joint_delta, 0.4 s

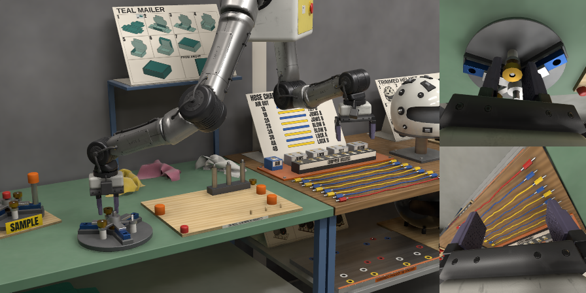R joints -3 -2 -139 106 3 -110 35, -253 0 222, -5 -4 -100, 96 26 -5, 94. L joints 6 36 -18 72 39 -71 -58, 400 444 71, 0 -1 -100, -88 -48 1, 34. Torso joints 604. Base. Camera -420 1914 672, 30 -92 -25, -95 -30 -2

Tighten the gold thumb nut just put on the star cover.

L481424628501409452951500 B500500500
